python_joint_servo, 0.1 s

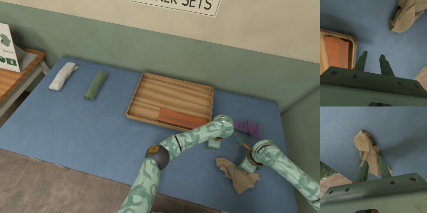R joints 71 38 -69 105 111 -122 42, 478 -176 92, 0 -1 -100, 87 -49 1, 31. L joints 75 0 -65 66 99 -123 9, 548 -11 91, 1 -1 -100, -100 0 -1, 37. Torso joints 288. Base. Camera 211 201 874, 53 8 -85, 23 -97 5
right.servo_j([1.234, 0.661, -1.196, 1.827, 1.930, -2.125, 0.736])
right.gripper.move(0.031)
left.servo_j([1.301, 0.007, -1.140, 1.144, 1.728, -2.139, 0.159])
left.gripper.move(0.037)
torso.move(0.288)
base.move(0.000, 0.000, 0.000)

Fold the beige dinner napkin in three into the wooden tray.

right.servo_j([1.204, 0.764, -1.225, 1.982, 1.913, -2.081, 0.908])
left.servo_j([1.289, -0.059, -1.170, 1.134, 1.707, -2.120, 0.210])
